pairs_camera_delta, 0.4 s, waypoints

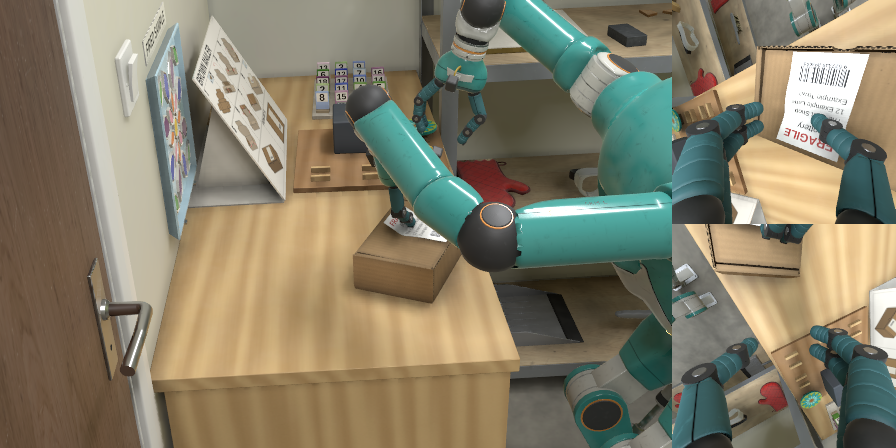R 193 -171 1594, -22 81 54, -93 -35 15, 58, tips 0 -38 146, 12 37 147, -12 37 147. L 134 -40 1513, 36 58 73, -27 82 -51, 53, tips 0 39 146, 12 -30 146, -12 -31 147. Base. Camera 801, -4 -88 -48

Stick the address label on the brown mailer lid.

R: position x=-14 y=-25 z=+17 rotation rx=-1.1 ry=-3.2 rz=-5.2 grip=+67 thumb thumb_x=+0 thumb_y=-35 thumb_z=+0 index index_x=+0 index_y=+37 index_z=-1 middle middle_x=+0 middle_y=+37 middle_z=-1 | L: position x=+13 y=+2 z=-5 rotation rx=+0.1 ry=+0.1 rz=-0.1 thumb thumb_x=+0 thumb_y=-4 thumb_z=+0 index index_x=+0 index_y=+0 index_z=+0 middle middle_x=+0 middle_y=+0 middle_z=+0 | base forward=+0 left=+0 turn_left=+0.0
